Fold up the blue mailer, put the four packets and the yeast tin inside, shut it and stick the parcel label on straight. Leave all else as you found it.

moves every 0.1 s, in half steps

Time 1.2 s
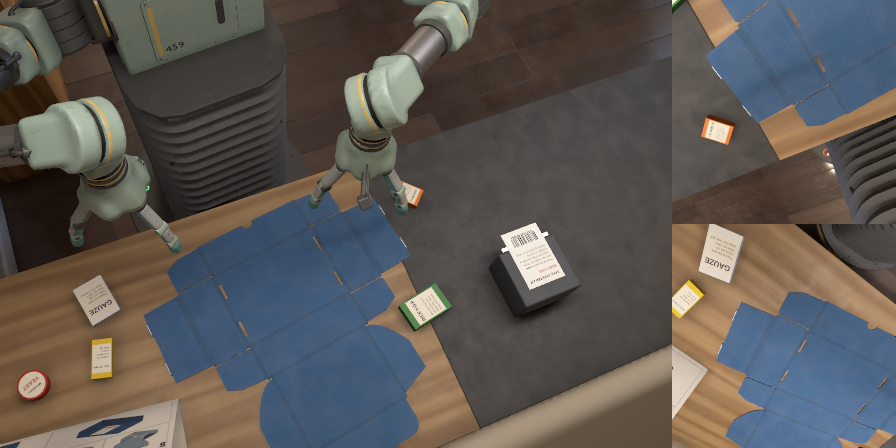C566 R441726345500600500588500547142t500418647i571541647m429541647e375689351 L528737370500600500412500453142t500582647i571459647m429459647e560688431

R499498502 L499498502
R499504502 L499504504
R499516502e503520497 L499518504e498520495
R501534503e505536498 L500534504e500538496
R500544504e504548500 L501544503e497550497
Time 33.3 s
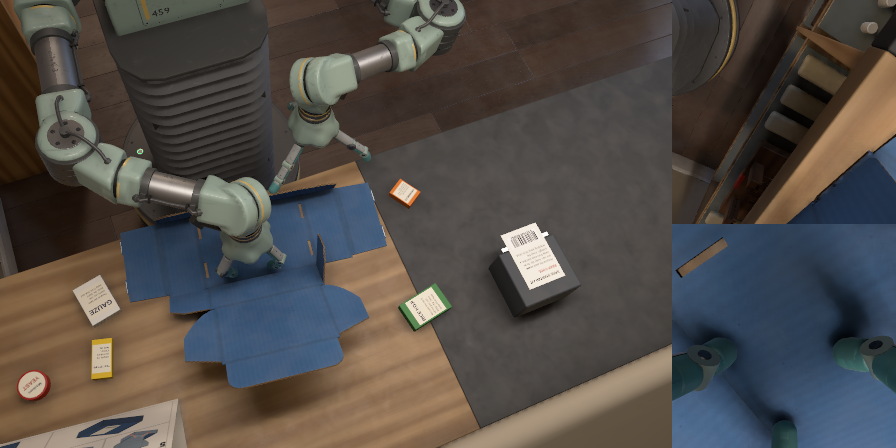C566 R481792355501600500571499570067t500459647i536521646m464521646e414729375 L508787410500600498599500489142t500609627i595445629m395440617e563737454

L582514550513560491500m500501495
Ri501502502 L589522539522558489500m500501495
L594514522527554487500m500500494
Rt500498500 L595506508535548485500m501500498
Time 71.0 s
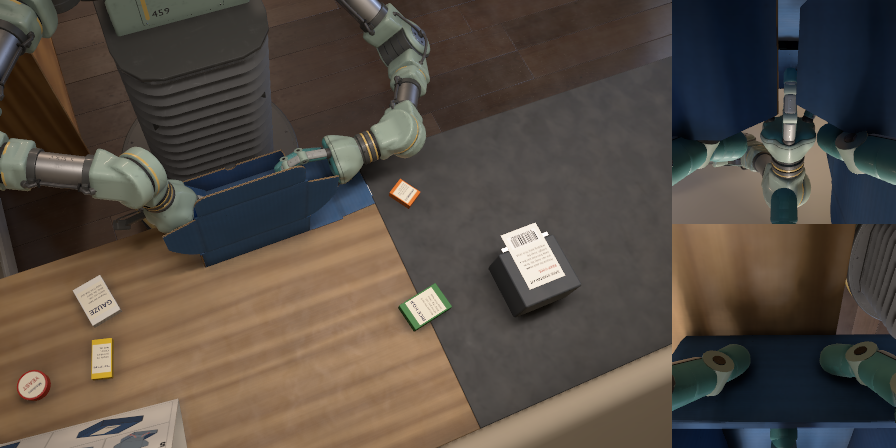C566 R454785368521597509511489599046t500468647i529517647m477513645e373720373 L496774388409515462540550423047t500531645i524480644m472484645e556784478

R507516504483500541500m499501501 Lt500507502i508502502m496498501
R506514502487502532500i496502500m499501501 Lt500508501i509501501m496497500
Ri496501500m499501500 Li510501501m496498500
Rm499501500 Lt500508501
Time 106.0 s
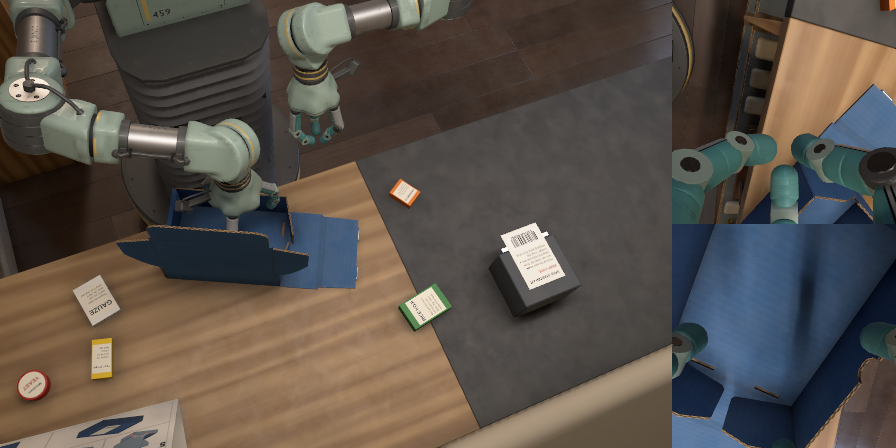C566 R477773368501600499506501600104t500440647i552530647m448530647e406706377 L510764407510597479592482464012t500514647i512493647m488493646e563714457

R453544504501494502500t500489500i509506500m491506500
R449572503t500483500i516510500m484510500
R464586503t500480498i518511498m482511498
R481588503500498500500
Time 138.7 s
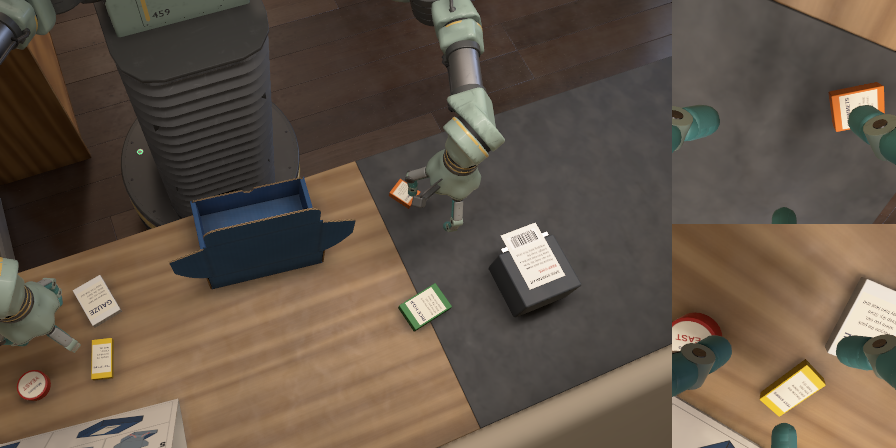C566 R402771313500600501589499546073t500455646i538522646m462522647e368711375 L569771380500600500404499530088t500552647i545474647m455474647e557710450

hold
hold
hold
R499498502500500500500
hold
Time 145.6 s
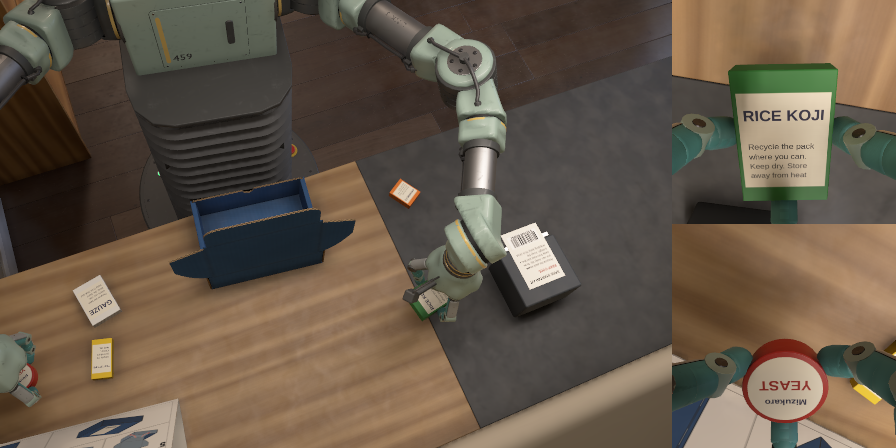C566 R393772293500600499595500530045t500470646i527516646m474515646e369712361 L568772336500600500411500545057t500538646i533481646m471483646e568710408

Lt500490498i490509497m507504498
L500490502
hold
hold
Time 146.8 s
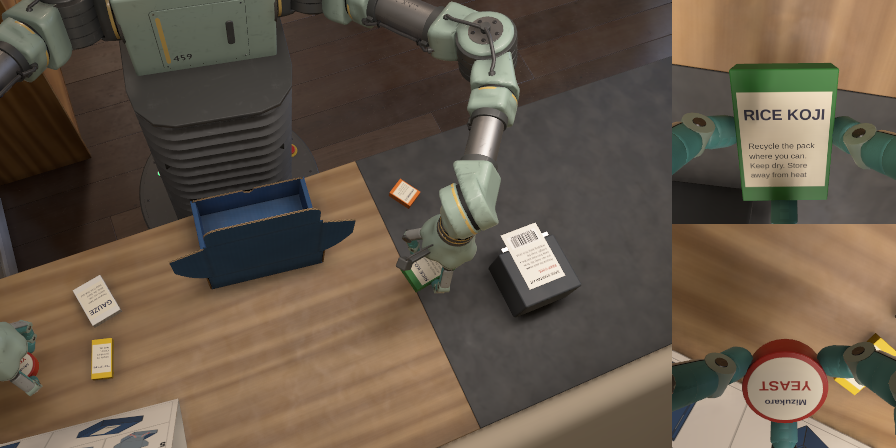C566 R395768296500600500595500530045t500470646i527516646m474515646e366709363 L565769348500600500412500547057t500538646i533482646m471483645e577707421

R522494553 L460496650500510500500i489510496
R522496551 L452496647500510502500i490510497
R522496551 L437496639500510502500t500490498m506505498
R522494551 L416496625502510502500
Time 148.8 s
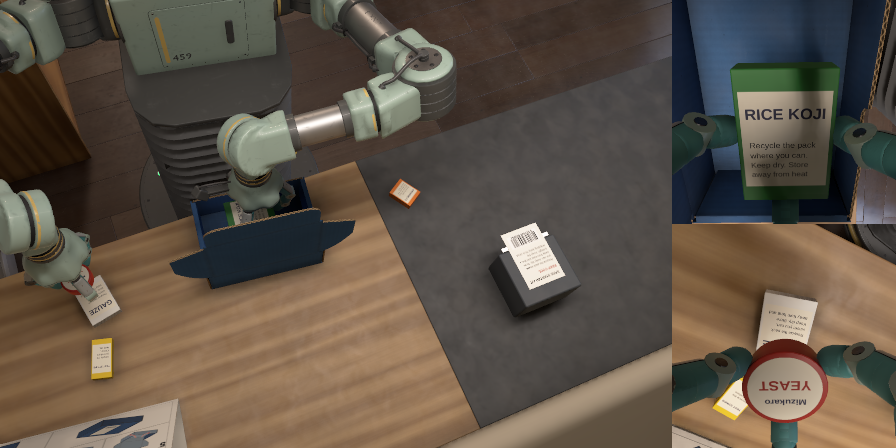C566 R412766334501600499596500529045t500470646i527515646m474515646e351707371 L483769368501600501428500569057t500539646i533482646m471485645e547702395

R524494553 L462602465498504502500t500490498i491509497m504503499
R526494553 L486612486
R526494551 L497598496m503503499
R522494549502502500500 L500574502
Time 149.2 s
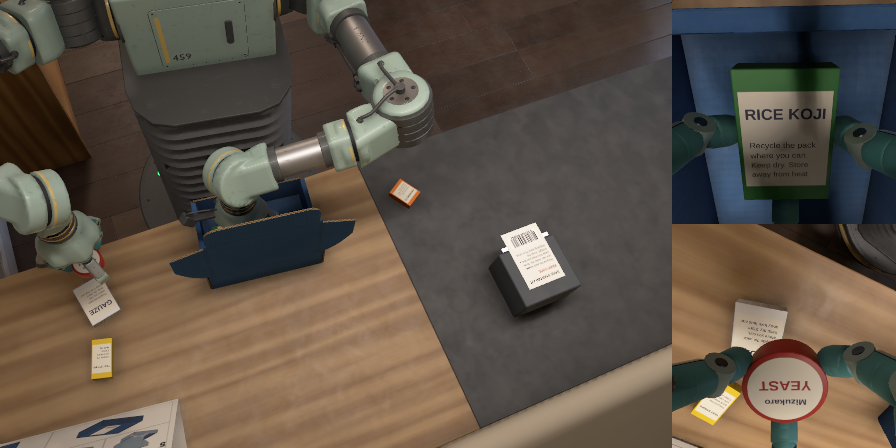C566 R415766342500600499596500529045t500470646i527515646m474515646e351707371 L479785363500600501429500570057t500539646i533482646m471484646e542713390

R519494543 L500548502
R516494538 L500528504
R513496530
hold
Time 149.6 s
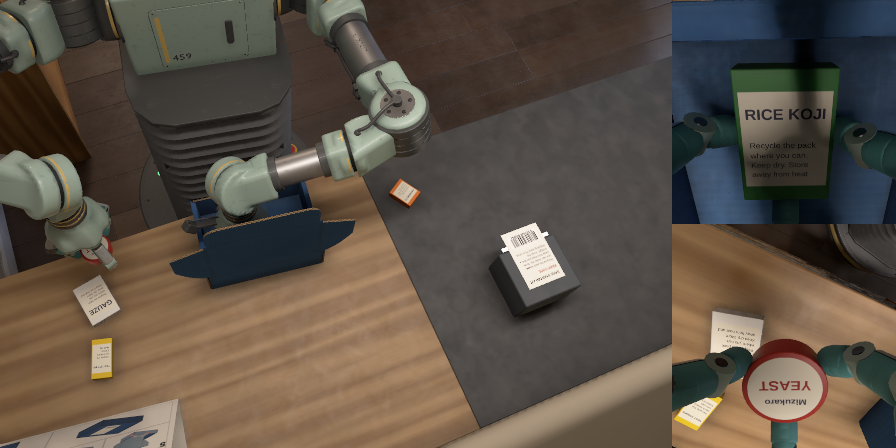C566 R418765347500600500596500528045t500470646i527515646m474515646e351707371 L478791363500600500429500571057t500539646i533482646m471484646e542717389

L502500502
hold
hold
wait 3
R504496500 L504498500
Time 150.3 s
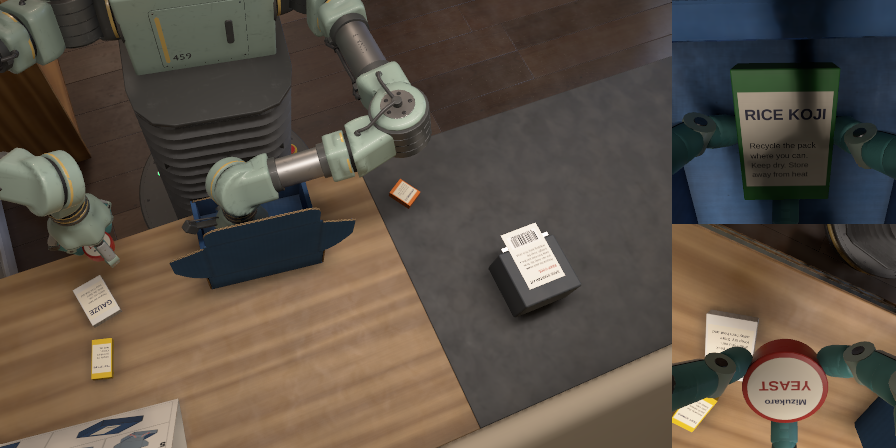C566 R418765348501600500596500528045t500470646i527515646m474515646e351707371 L478792363500600500429500571057t500539646i533482646m471484646e542717389

hold
hold
Ri482490492m516490493
hold
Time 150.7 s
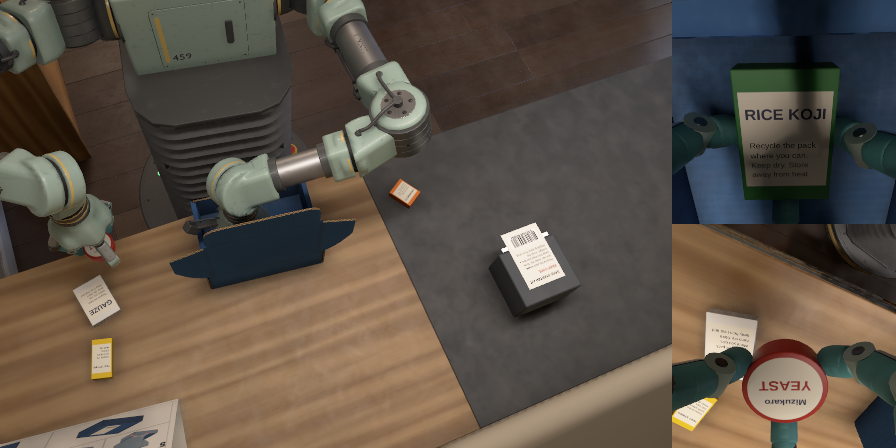C566 R418765348501600500596500528045t500470646i527516646m474515646e352707371 L479792363500600500429500570057t500539646i533482646m471484646e542717389

R502498504498500502500
hold
Lt500495499i496505499m501502500
Lt500499500i499500500m501500500
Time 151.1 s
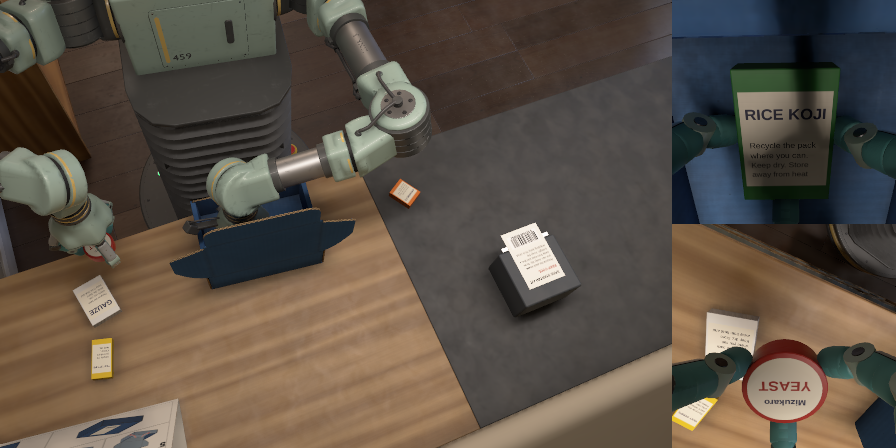C566 R418765348500600499596500528045t500470646i527516646m474515646e352707371 L479792363500600500429500570058t500540647i534482646m470484646e542717389

R502496502500500500500 Lt500502500i501499500m499499500
Ri483489493m516491494 Lt500503500i502499500m498498500
Lt500504500i503499500m496498500
Lt500508500i507496500m490494500
Li507495500m490494501
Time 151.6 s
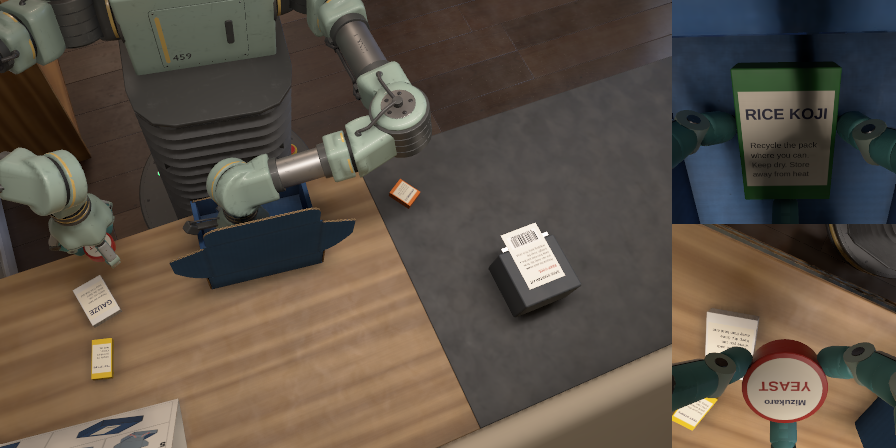C566 R418765348500600499596500528045t500470646i527516646m474515646e352707371 L479792363500600500429500570071t500546647i538479646m464480646e542717389

Lt500504500m492494501
hold
Lm498498500
R500498502 L502496502
L502492502
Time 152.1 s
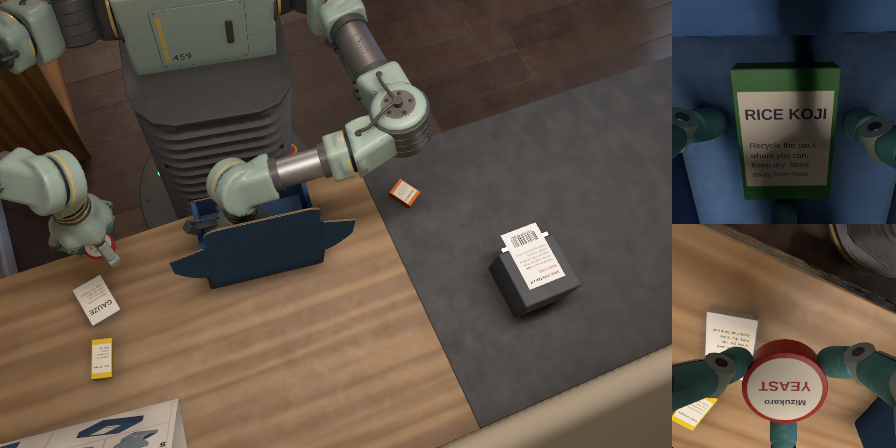C566 R418765348500600499596500528045t500470646i527516646m474515646e352707371 L479792363500600500429500571081t500549647i542476646m458476647e542717389

L502476502
L500452502
L500424502
L500398504
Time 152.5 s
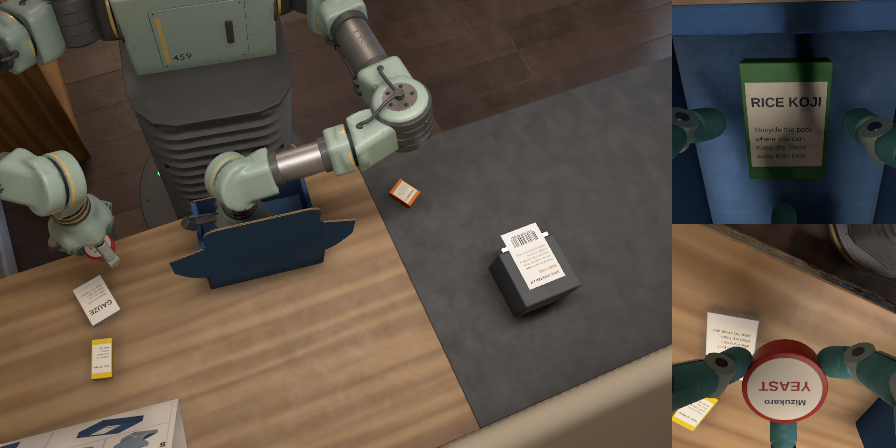C566 R418766348500600499596500528045t500470646i527516646m474515646e352707371 L479785363500600500429500571081t500549647i542476646m458476647e542714390

R517496508i484488492m517492493e517492492 L507388513500492500500
R545498513 L519394526500478500500
R578498524 L537420547500458500500
R607500531 L553452565500438500500
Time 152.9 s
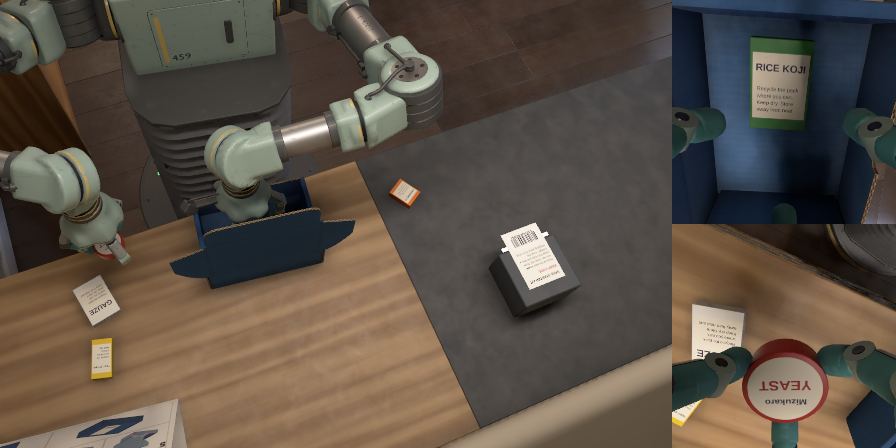C566 R424766350500600499596500528045t500470646i528515645m475515646e355705369 L481770366500600500421500562081t500549647i542476646m458476647e545704393

R629500536i482489493m515491494 L563478578500426500500
R638500539 L569492583500418500500
R640500541 L575498582500414500500
R640500541 L580500574500412500500
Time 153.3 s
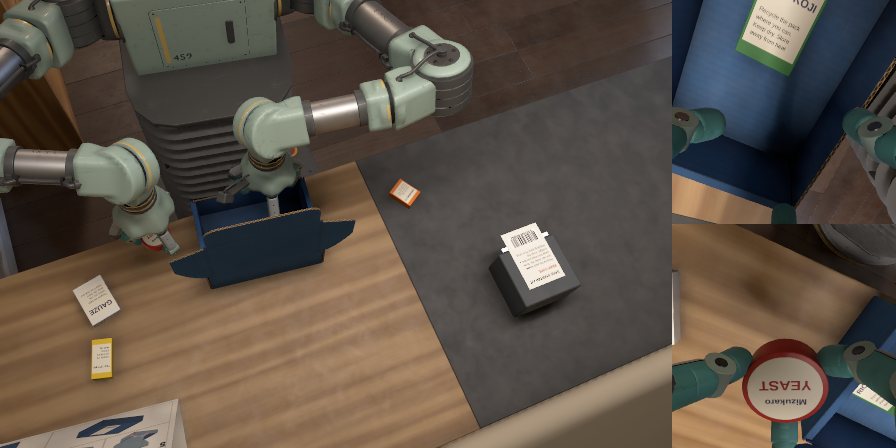C566 R444766355499600499596501528045t500470646i528515646m475515646e372705362 L491769378500600499403500525081t500549647i542476646m458476647e556704400

R640500541 L587500567502412500500
R640502541 L594502558502412500500
R640502541 L599502550502414500500
R640502541 L601502544500414500500
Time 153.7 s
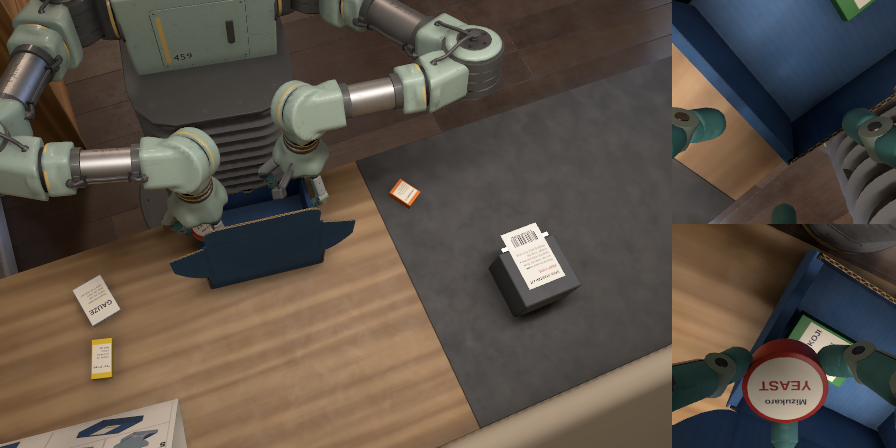C566 R465767360499600499596501528045t500470646i528515646m475515646e393704357 L505770386500600500402500480081t500549647i542476646m458476647e569706410

R638500541 L602502543500414498500
R638500541 L602500541500412498500
R634510540 L602500541500412498500
R626528537 L602500537500412500500
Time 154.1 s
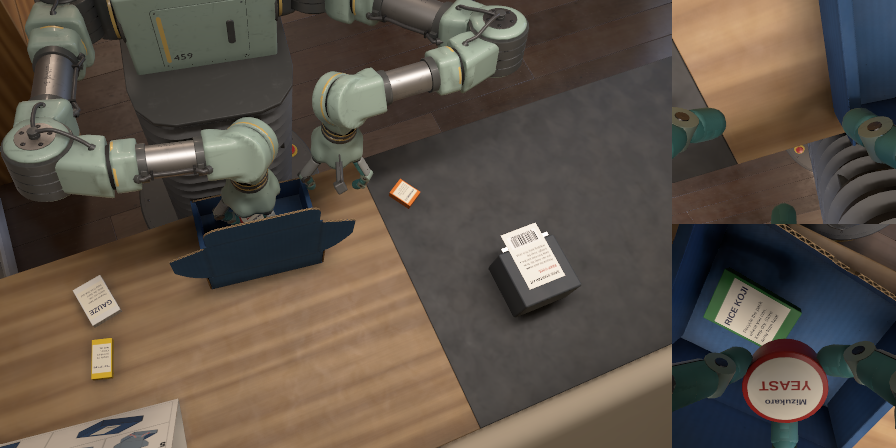C566 R486767366499600499596501528045t500470646i528515646m475515646e414705358 L521770392500600500420500439081t500549647i542476646m458476647e581710424

R605554531 L603500533500414500500
R572584521 L602502524500414500500
R539602513 L603500514500414498500
R515606506 L602500504500414498500
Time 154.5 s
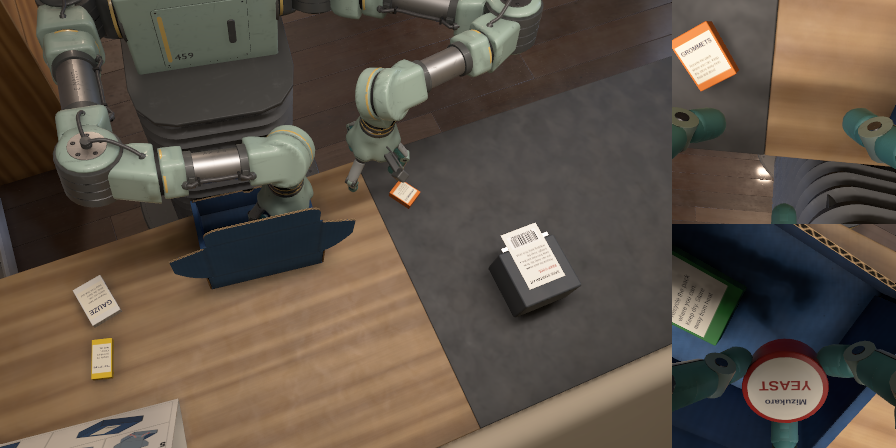C566 R498779369499600499596501528045t500470646i528515646m475515646e428712359 L536771395500600500454500411081t500549647i542476646m458476647e589714439

R503592504 L601500496500414498500
R500570502 L598500492500418500500
R498546504 L592500489500424500500
R498528502 L582500490500434500500
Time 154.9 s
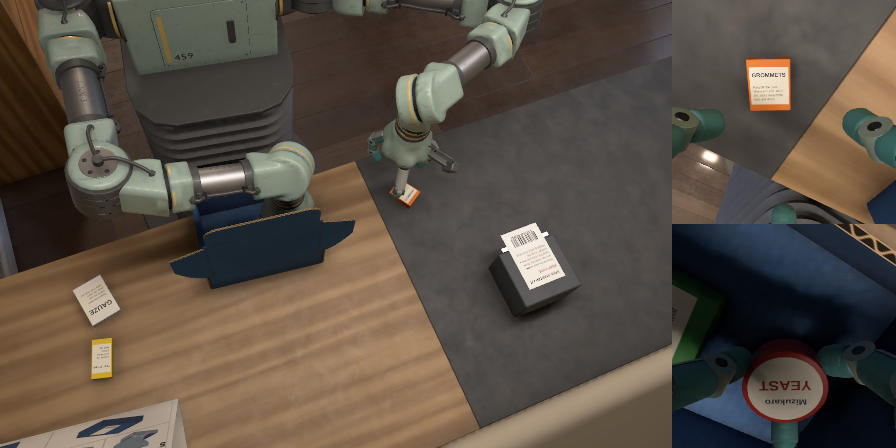C566 R498790369500600499596501528045t500470646i528515646m475515646e429721358 L551771394499600500495500400081t500549647i542476646m458476647e593717449

L563498492500450498500
L539498495500468498500
Ri482490493m514490494
hold
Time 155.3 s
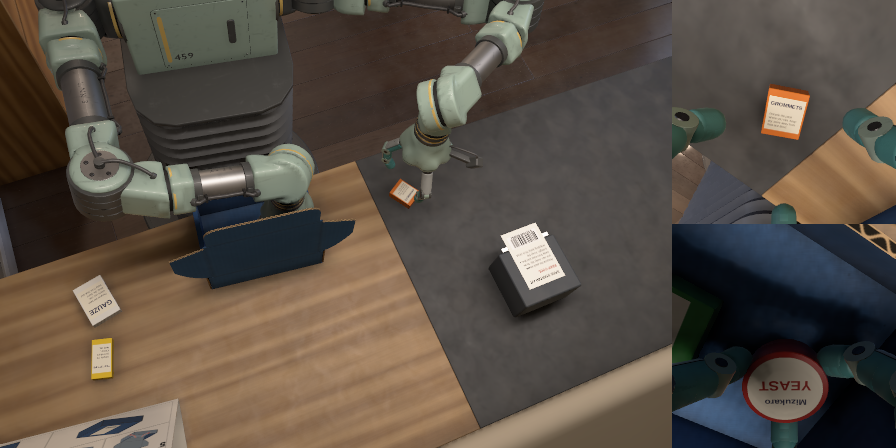C566 R498792369500600499596500528045t500470646i527516646m474515646e429722358 L558771393500600500513500401081t500549647i542476646m458476647e594718453

hold
R498498502
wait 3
R494498501 L494496499
L492496499
hold
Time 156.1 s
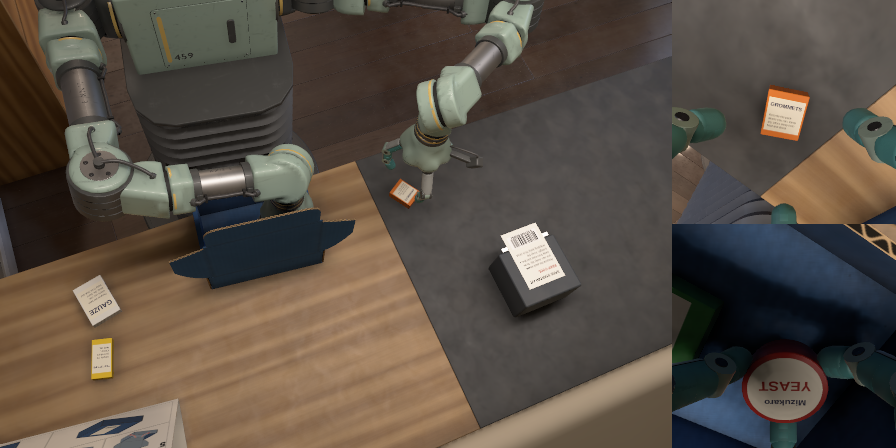C566 R498792369500600499596500528045t500470646i527516645m474514646e429722358 L558771393500600500513500401081t500549647i542476646m458476647e594718453

hold
Ri483488493m516491494 L496496502
hold
hold
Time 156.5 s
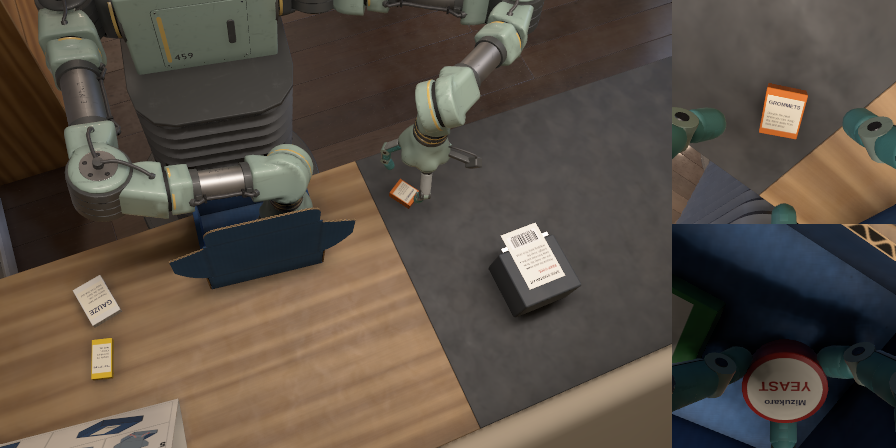C566 R498792369500600499596500528045t500470646i527516646m474515646e429722358 L557771393500600500513500401081t500549647i542476646m458476647e594718452

Rt500508497i489493496m510495497 L494512503500508500500t500499500i499500500
Rt500501500i498499500m502499500 L489530507500516500500t500495500i494503500m506504500
R498496502t500499500i501501500m499500500 L487546508500522500500t500497500i497502500m503502500
R498488502t500498500i502501500m498501500 L485554510500526500500t500496499i495503499m506503499
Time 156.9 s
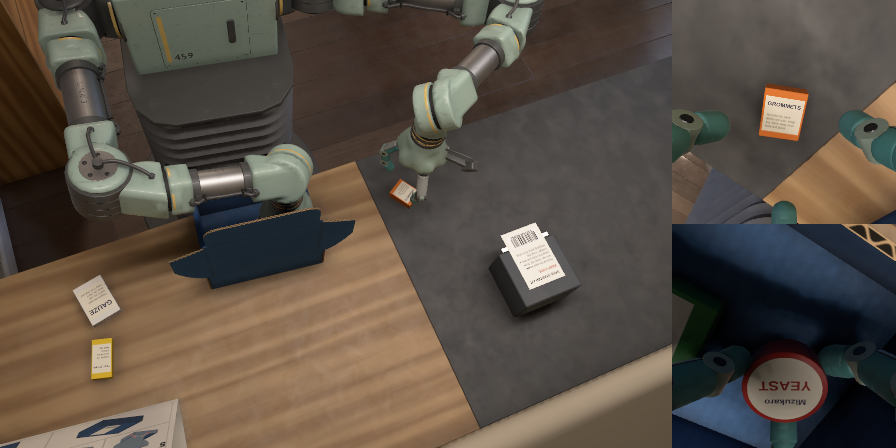C566 R498792369500600499596500528048t500468646i528516646m473515646e429722358 L556774393500600500507500400074t500545647i539478646m461478647e594720452

R498466502t500497500i503502500m497501500 L487560510500526500500t500489498i487507497m513507497
R498440502t500494500i505503500m494504500 L487564510500524500500t500499500i500500501m501500500
R498408502t500493500i506503500m493504500 L489566509500518500500i503498501m497498501
R492390503500502500500i504502500 L491562507
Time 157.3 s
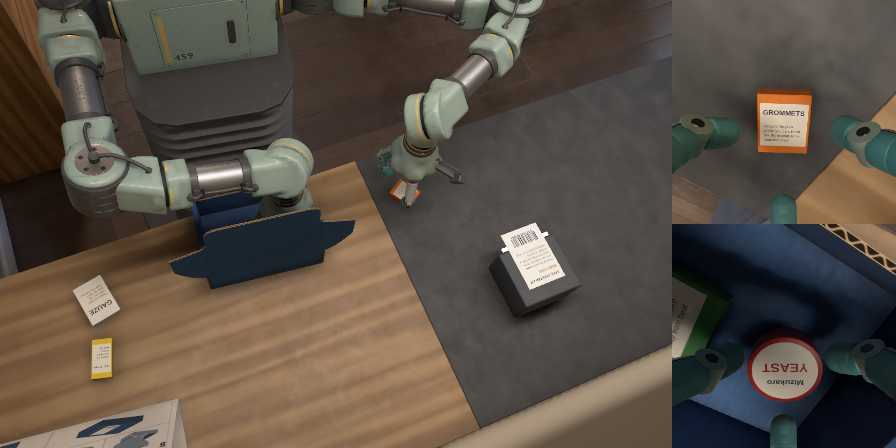C566 R498787369500600499596500528057t500464646i532519646m469518647e429718358 L555783394500600500496500400062t500540646i533481646m467481646e594723452

R470388494 L496552503
R439402489500504500500m499501500 L496540503
R402432476500506500500i501500501 L498526502
R371458468500508500500t500499501
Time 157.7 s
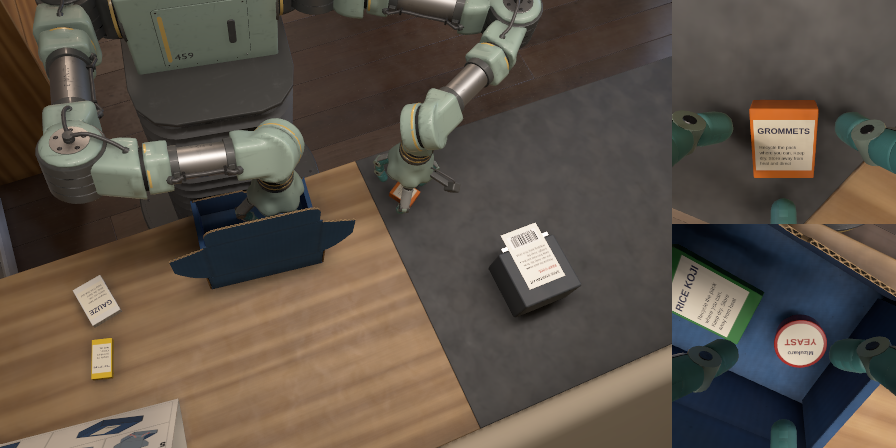C566 R492771368500600499596500526065t500460646i535520646m465520647e422708359 L555791395500600500492500400071t500544646i538478646m462478647e594727452

R351478464500508500500
R344488461500508500500
R341492463502508500500
R344494461502508500500e346494510
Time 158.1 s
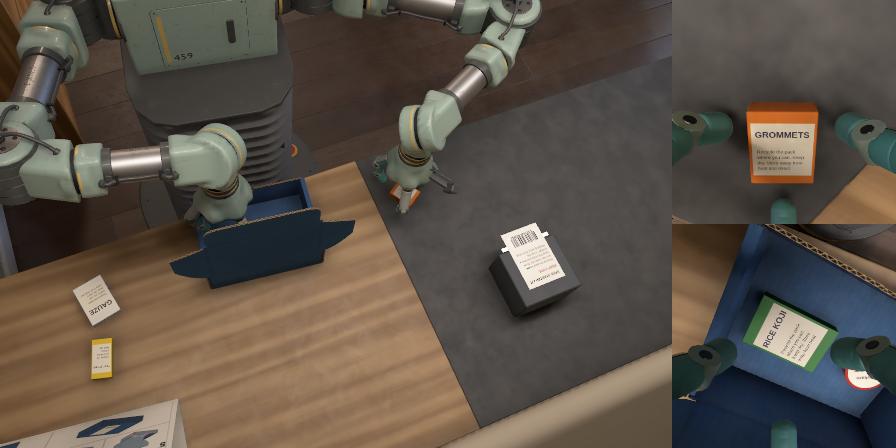C566 R470768362501600499597500522066t500459647i536520647m465520647e399706356 L554792394500600500492500400071t500544646i538478646m462478647e595727452

R341494463502508500500
R342494461500510500500
R342494461500510502500
R344496455500510502500
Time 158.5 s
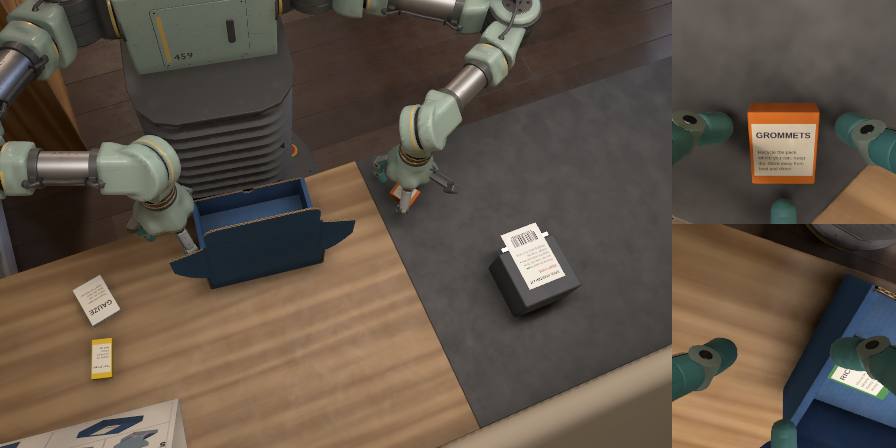C566 R446767356501600499598499518066t500459647i536520647m465520647e376706360 L554792395500600500493500400071t500544646i538478646m462478647e595727452

R352500442500508502500
R364506425500508500500
R386512408500508500500
R406516396500508500500
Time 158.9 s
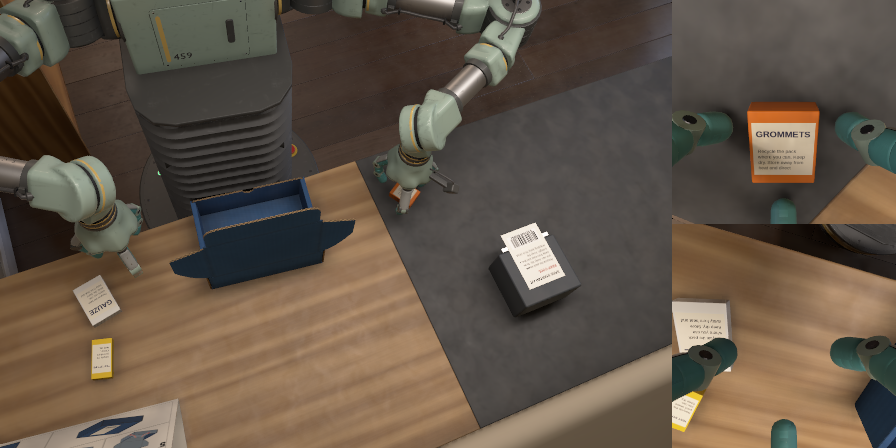C566 R426768346501600500599499514066t500459647i536520647m465520647e358708367 L554792395500600500493500400071t500544646i538478646m462478647e595727452

R428518397500508502500
R443518406
R462512435
hold
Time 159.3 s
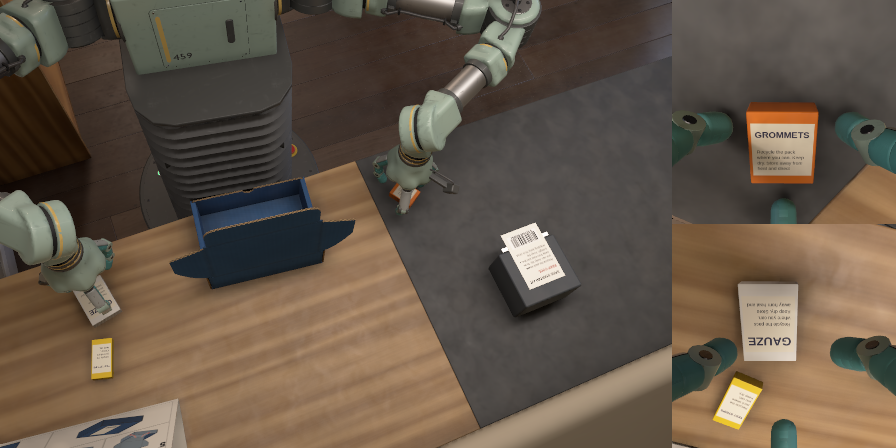C566 R417771332500600500599500510066t500459647i536520647m465520647e355710368 L554792394500600500493500400071t500544646i538478646m462478647e595727452

R490500487498502500500
R496498498
hold
hold
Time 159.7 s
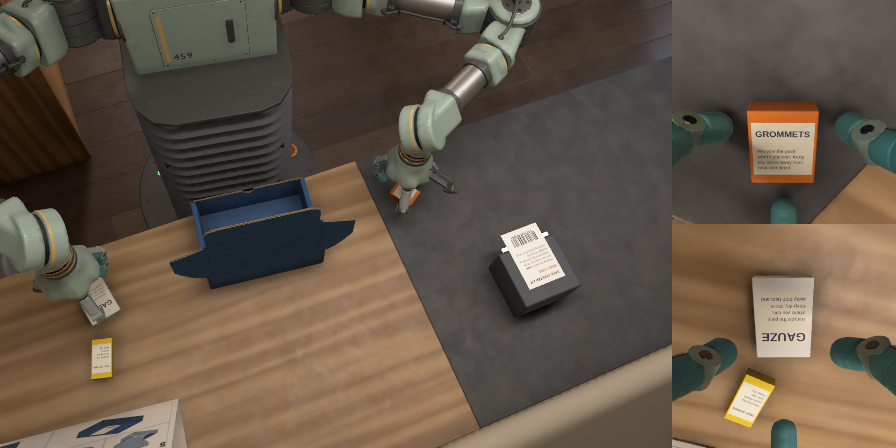C566 R415771329500600500600500509066t500459647i536520647m465520647e355710368 L554792395500600500493500400071t500544646i538478646m462478647e595727452

hold
hold
hold
R502498502 L500498502
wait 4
R500522502t500492500i507504500m493504500 Lt500492500i493504500m507505500
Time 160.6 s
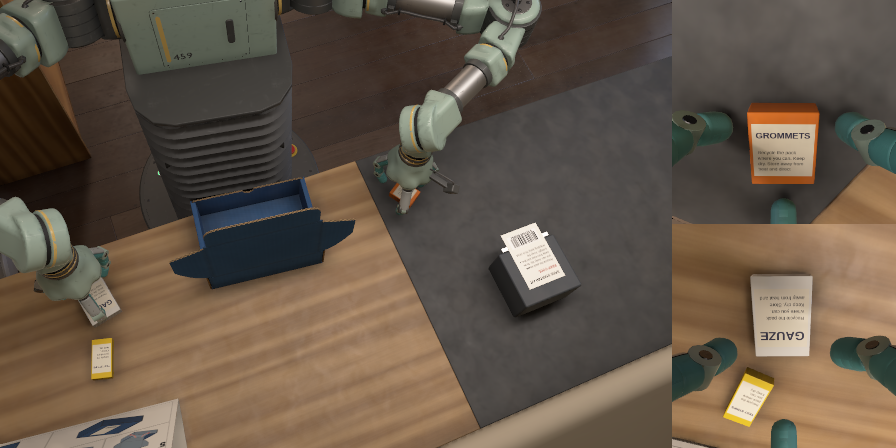C566 R415771329500600499600500509066t500459647i536520647m465520647e355710367 L554792394500600500492500400071t500544646i538478646m462478647e595727452

R500548502500498500500t500489500i509506500m490506500 L500496502t500488500i490506500m510506500
R500572500 L500490502t500488500i490506500m510506500
R500582500502498500500 L500476502t500496500i496502500m503502500
R500580500 L498442502t500495499i494504498m507504498
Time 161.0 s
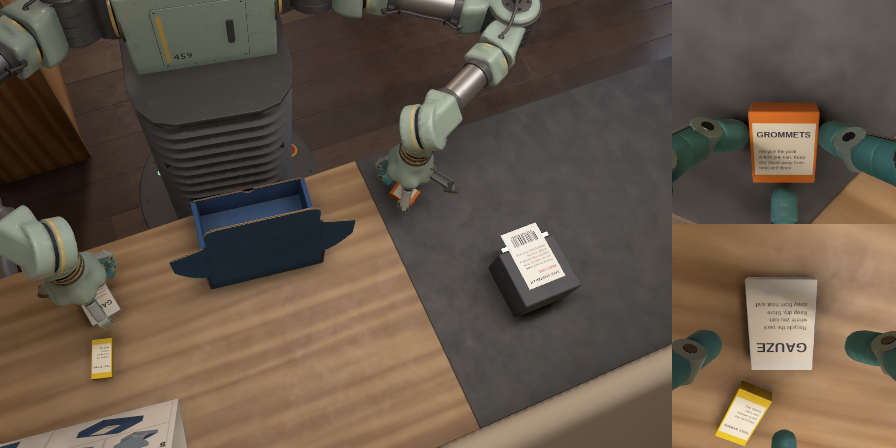C566 R416780329500600500599500510086t500449647i544525647m456525647e356715366 L555792395500600500493500400049t500532647i529483647m472484647e595727452

R500574502500498500500 L498406502t500497500i497502500m503502500
R500560502 L498374502t500496500i496502500m504502500e494442499
R500548502e505522495 L498364502t500498500i497501500m503502500
L498392504t500491497i489506496m511506496
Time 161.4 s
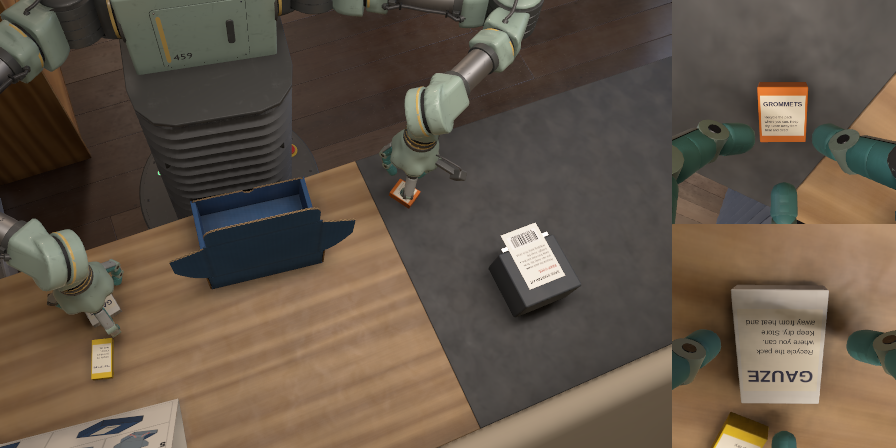C566 R416790329500600500599500511087t500448647i544526647m455526647e356720365 L555777394500600500493500400041t500528646i525486646m476486646e594720453

R500516502 Lt500498499i497502499m503502499
R500504502 Lt500501501i502499501m498499501
L500488502
hold
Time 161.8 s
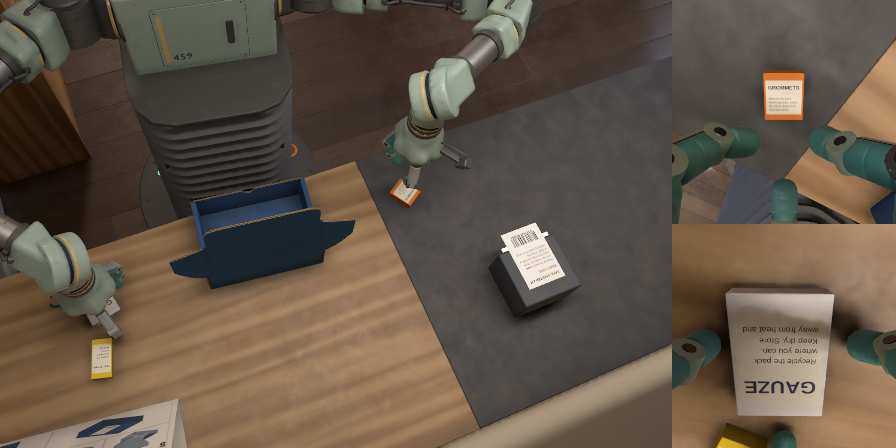C566 R416792329500600500599500511087t500448647i544526647m455526647e356721365 L554769395500600500492500400037t500527646i523487646m478487646e594716453

hold
Rt500504500i497498500m504498500 L500514500t500505500i504498500m496497500
Rt500511500i490494500m510494500 L502534498t500513500i511494500m489493500
Rt500512500m510494500 L504550498t500516500i513492500m486492500
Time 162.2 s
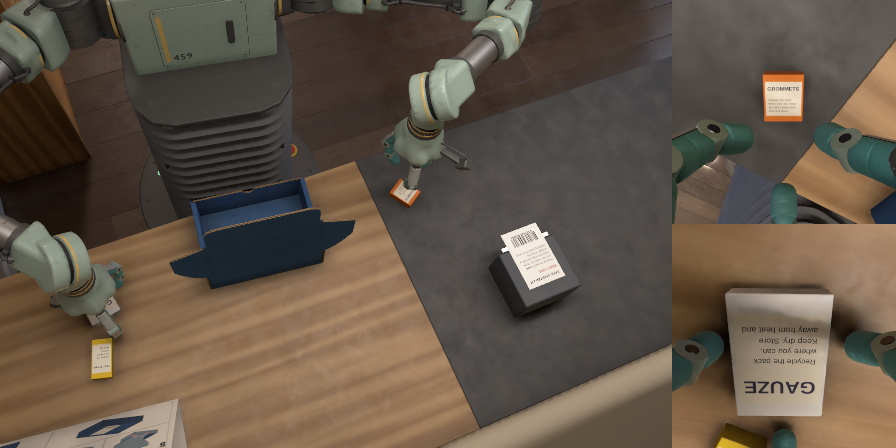C566 R416792329500600500599500511084t500450647i543525647m457525647e356721365 L555769395500600500492500400043t500530647i526485646m475485646e594717453

Rt500512500i490494500m510494500 L506558499
Rt500504499i495497499m505497499 L506558499
Ri499499500m502499500 L506558499
Rt500505499i495496499m504498499 L504560500
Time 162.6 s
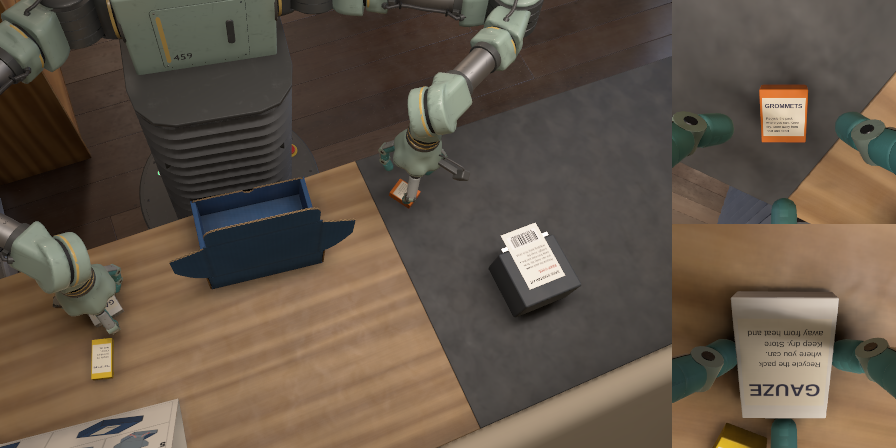C566 R416792329500600500599500511062t500461647i534520647m467519646e356721365 L556778394500600500492500400071t500544647i537478646m463478647e594721453

Rt500512498i488492497m511494498 L502558500
R498490502t500517495i481488493m518490494 L502556500
R498476502t500517495i480486492m516491494 L500550500
R498442502t500513496i485487494m510494496 L500542502
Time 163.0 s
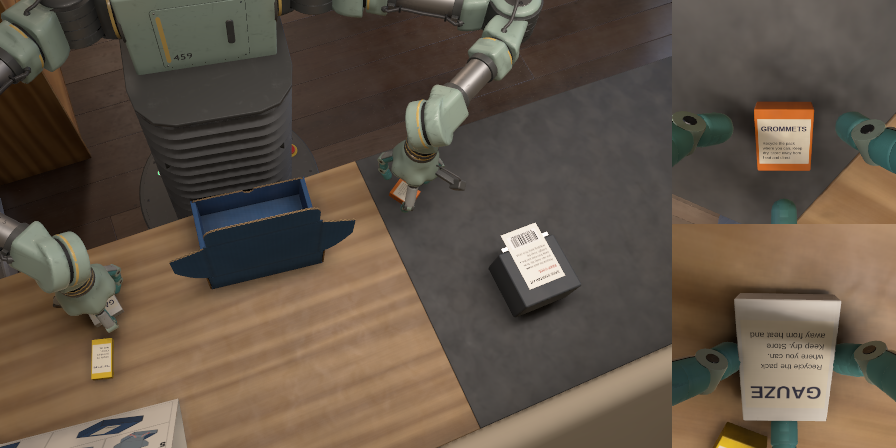C566 R416792329500600500599500511054t500464646i531521646m473516645e356720365 L556788394500600500493500400071t500544647i537478646m462478646e594725453

R500406502t500510498i489489496m507496498 L500532502
R500374502t500508498i491490497m505498499
R500364502t500507498i492490497m503498499 L500510502
R500392504t500507498i493491498m502499499
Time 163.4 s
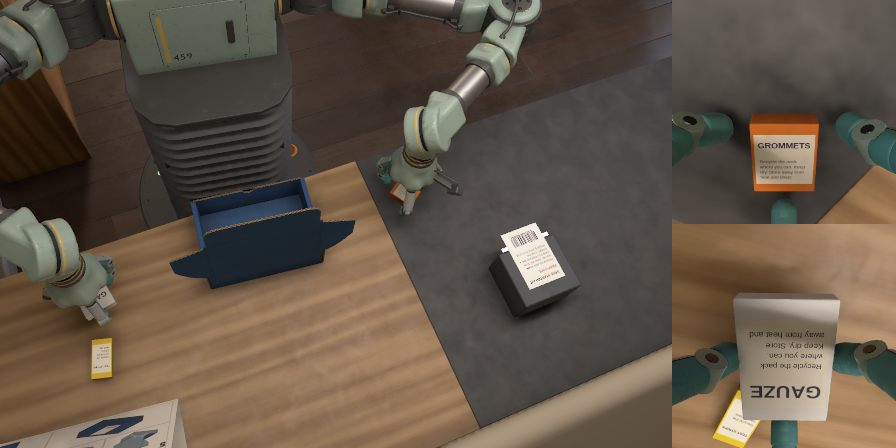C566 R416779329500600499599500511055t500463646i532520646m473516645e356712367 L556792394500600500492500400071t500544647i537478646m462478646e595727452

Ri494491498
R500470504502500500500t500508498i492491497m504499499
Rt500510498i490490497m505498499
Ri489489497m506497499
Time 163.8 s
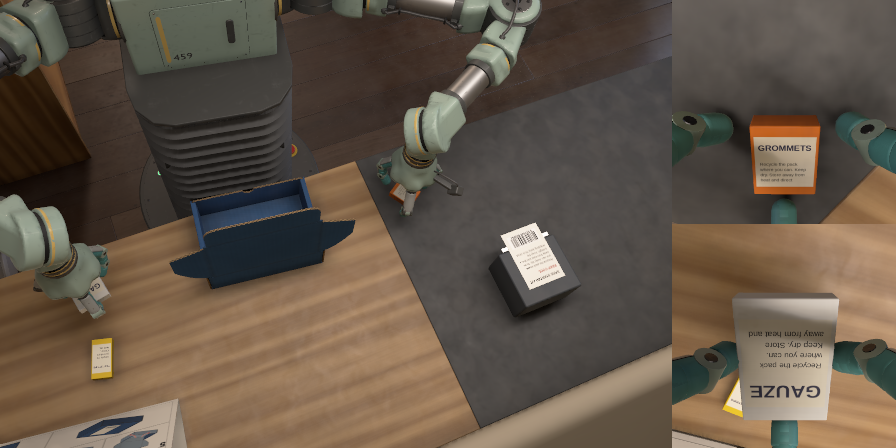C566 R416769329500600500599500511055t500463646i533520646m473516645e356708367 L556792394500600500493500400071t500544647i537478646m462478646e595727452

L498496502
R498498502i490489497m505497499
Rt500508498i492490497m503498499
Ri493491497m502499499
R496498500t500507499i494491498m501499500 L498496502
Rm501500500
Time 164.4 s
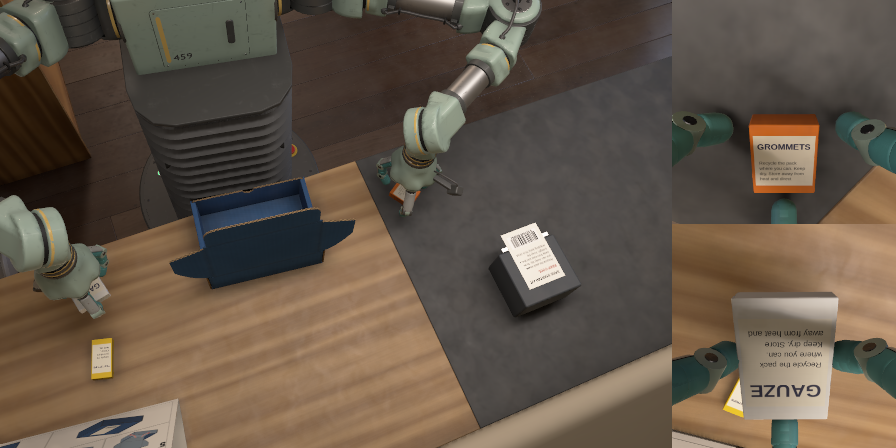C566 R416769329500600500599500511056t500463647i533519646m473516645e356708367 L556792394500600500493500400071t500544647i537478646m462478646e595727452

hold
Rt500507498
Ri494492498m500499499
Rt500506498
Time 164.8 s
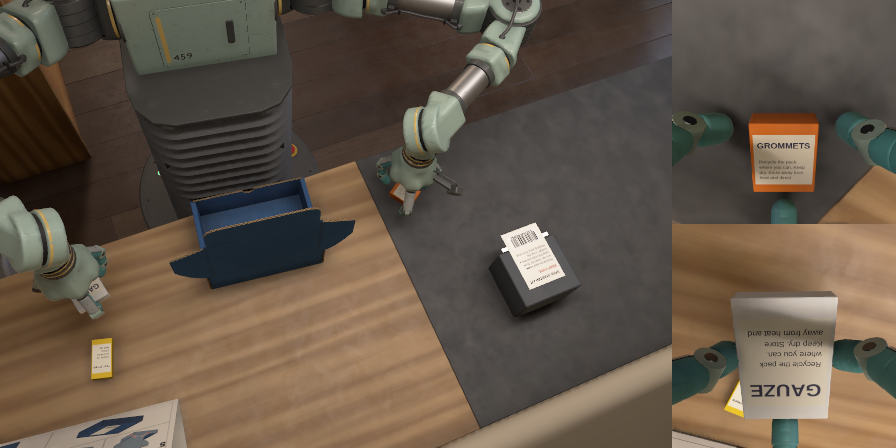C566 R415769329500600500599500511056t500463647i534519647m473516645e356708368 L556792394500600500493500400071t500544647i537478646m462478646e595727452

hold
R506496517500492500500t500509498i491490497m503498499 Lt500492500i493504500m507504500
R517490542500480500500t500512497i488488496m507496498 Lt500488500i490506500m510506500
R533484575500464500500t500513497i487487495m508495498 Lt500488500i490506500m510506500
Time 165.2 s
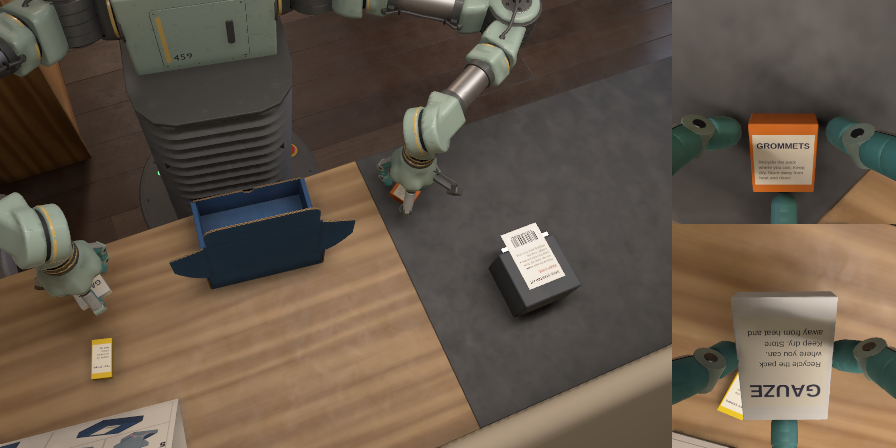C566 R417768331500600500599500516055t500463646i533519646m474516645e356708368 L556792394500600500493500400056t500535647i531482646m469482647e595727452

R550478601500450500500m507496498 Lt500495500i497502500m504502500
R567478611500440500500t500511497i488488496m505497499 Lt500495499i494504499m506504499
R588480609500432500500t500510497i490489496m503498499 Lt500496500i498502500m503501500
R606488593500430500500t500509498i491490497m502498500 Li497502500m504502500
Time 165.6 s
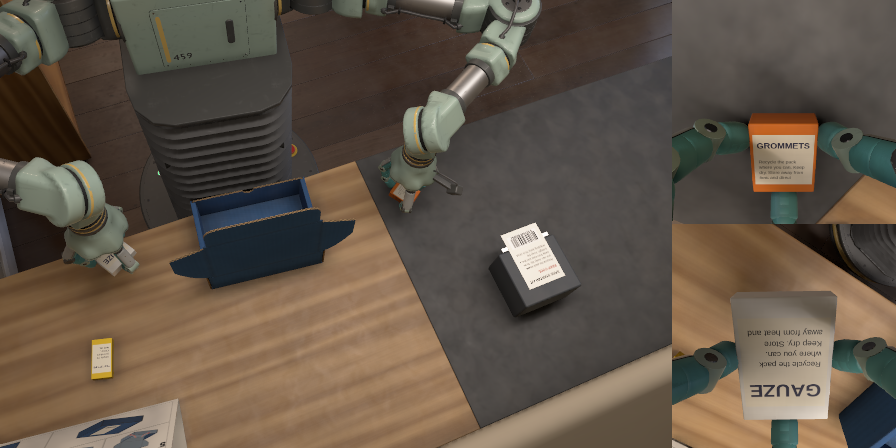C566 R427765347500600500590500544055t500463646i533519646m474516645e358705367 L556792394500600500493500400046t500530647i527484646m474485646e595727452

R622494575500430500500 Lt500497499i496503499m504502499
R632500558502432500500 L500494502t500491497i488507496m511507496
R637502547502432498500m502499499e632484462 L500486502t500486494i481511492m518511492
R640504541502432498500 L500460502t500485494
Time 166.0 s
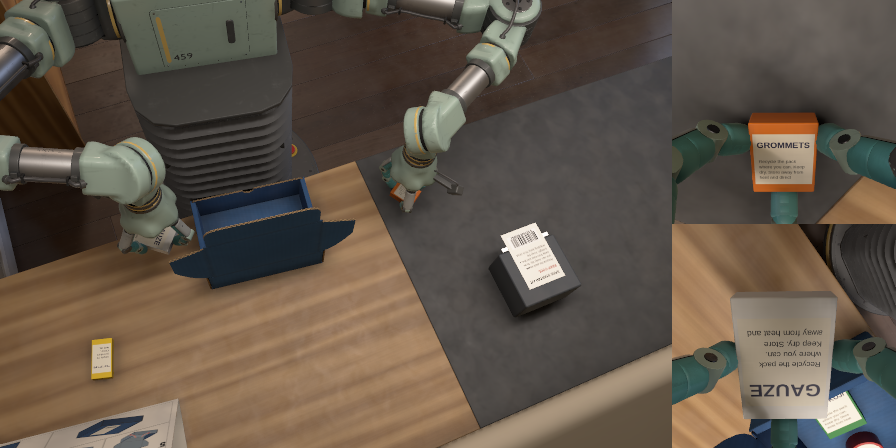C566 R446765355499600500569500573055t500463646i533519646m473516645e374703362 L556792394500600500493500400041t500529646i525485646m475486646e595726452

R640504539500432498500t500508498i492491497m501499499 L498422502
R640508539500434498500 L498388502i483511492
R640512539500434498500t500509498 L496364502t500487495
R625530535500442498500t500511497i490489496m503498499 L496376502
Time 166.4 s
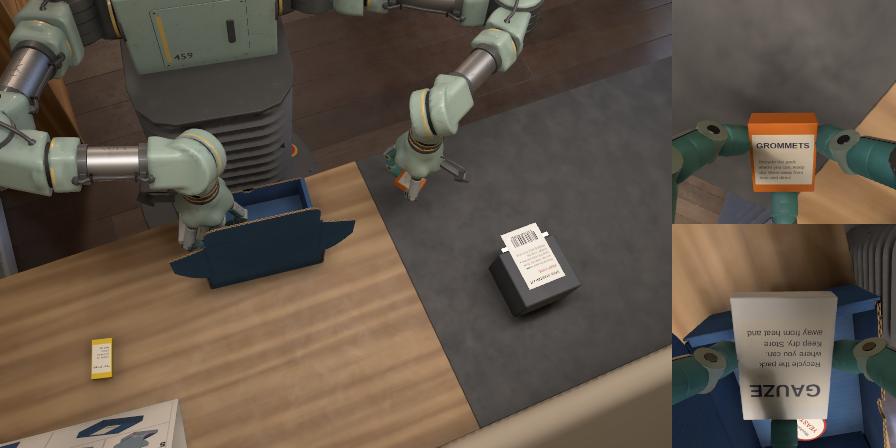C566 R467767361499600500540500592056t500463646i533519646m473516645e395701358 L556776394500600500493500400041t500528646i525485646m475486646e594721453

R597560528500454500500i489489496 L496412503
R564584520500470498500
R533600512t500510498
R513590506
